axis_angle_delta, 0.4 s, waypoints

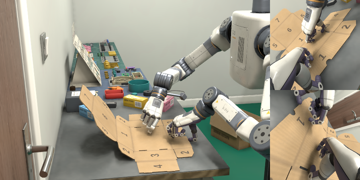R 474 -40 2, 38 -6 -93, 18 98 1, 31, tips 15 15 107, 16 79 108, 6 43 74, -10 40 66, -21 39 60. L 363 74 3, 9 -5 -99, -92 38 -10, 32, tips 17 -14 109, 16 -78 108, 7 -43 74, -9 -40 66, -21 -39 59. Base. Camera 644 1303 582, -8 -95 -28, -100 9 -2

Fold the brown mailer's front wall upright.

right position: 0.0 -0.2 -1.2; rotation: -0.53 0.85 -0.04 0.6; thumb: 0.4 -0.1 0.2; index: 0.1 -0.2 0.0; middle: 0.0 0.0 0.0; ring: 0.0 0.0 0.0; little: 0.0 0.0 0.0
left position: 0.6 0.1 1.5; rotation: 0.66 -0.09 -0.74 0.7; gripper: 2.9; thumb: -0.3 -0.3 -0.1; index: 0.0 0.0 0.0; middle: 0.0 0.0 0.0; ring: 0.0 0.1 -0.1; little: 0.0 0.0 0.0
base: 0.0 0.0 0.0
